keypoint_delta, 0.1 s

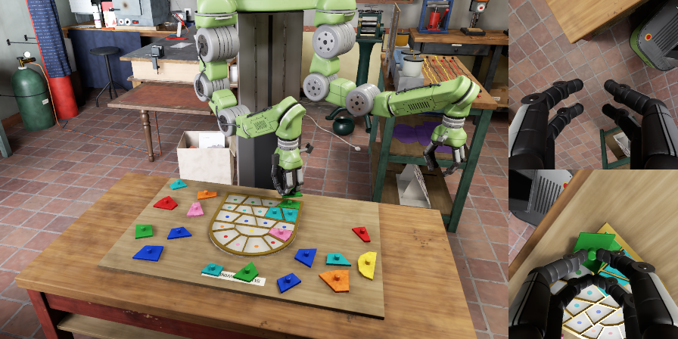R 93 644 1016, 0 100 0, 52 0 -86, 7, tips 18 -13 147, 18 11 147, -18 4 144, -18 -7 144. L 591 609 1081, -1 100 0, -72 -1 70, 26, tips 18 21 147, 18 -21 147, -18 -21 147, -18 21 147. Base. Camera 716, -1 49 87, 100 1 0

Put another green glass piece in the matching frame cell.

R441501504505501496491501505t500514494i500480491m500487494r500513494 L500500500498501503504500497t500500501i500500500m500500500r500501500 B500500500
